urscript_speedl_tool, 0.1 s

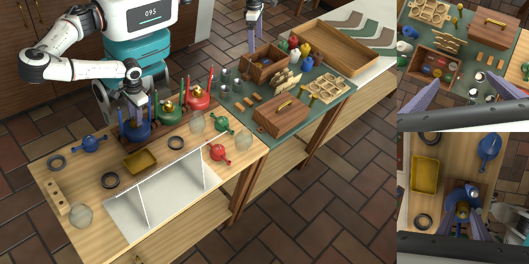R -159 979 880, 0 100 0, -66 0 75, 38. L 348 830 1272, 24 97 -9, -36 0 -93, 128. Base. Camera 1059, 8 76 65, 100 -10 0

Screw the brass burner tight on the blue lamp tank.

speedl(in_tool([0.000, 0.000, 0.000, 0.00, 0.00, 0.23]), a=5) # right
rq_move(190) # right
speedl(in_tool([0.000, 0.000, 0.000, 0.00, 0.00, 0.00]), a=5) # left
rq_move(0) # left
set_base([0.000, 0.000, 0.00])
